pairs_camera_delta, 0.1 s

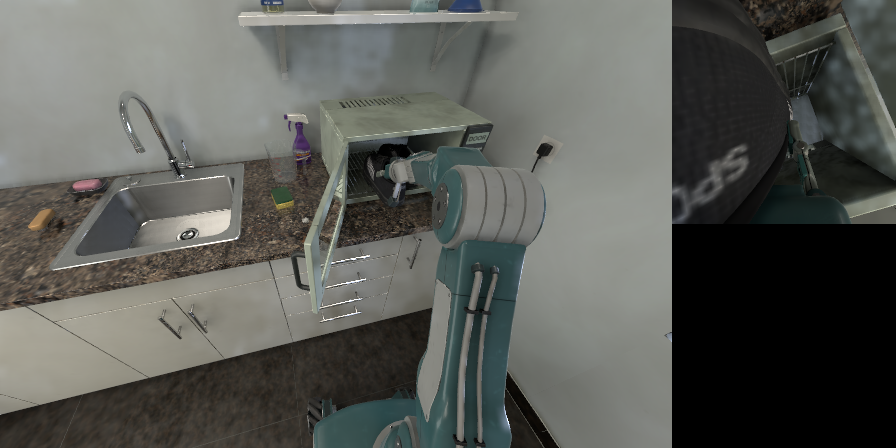R 153 -164 815, -32 -10 94, -94 -8 -33, 6. Base. Head -6 43. Camera 1488, 0 -73 -68

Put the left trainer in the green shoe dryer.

position x=-11 y=-29 z=+36 rotation rx=+0.5 ry=+0.1 rz=+0.1 grip=-6 | base forward=+0 left=+0 turn_left=+0.0
